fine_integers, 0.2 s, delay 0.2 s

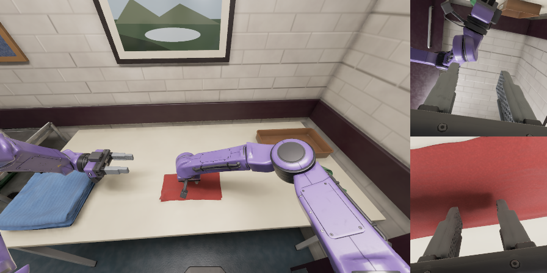R 507 71 46, 26 1 -97, -4 100 0, 46. L 468 295 238, 7 -99 -11, 100 7 0, 50. Base. Head 0 43. Camera 133 1 691, 73 0 -68, 0 -100 0
50661,7072,4563,-623,28821,47,4581,46805,29529,23782,12407,13253,-11057,4973,0,0,0,11,7522

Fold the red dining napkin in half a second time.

50666,7011,4321,-648,28817,72,4581,46997,29522,23984,12153,13126,-11153,4973,1,0,4,-19,7533
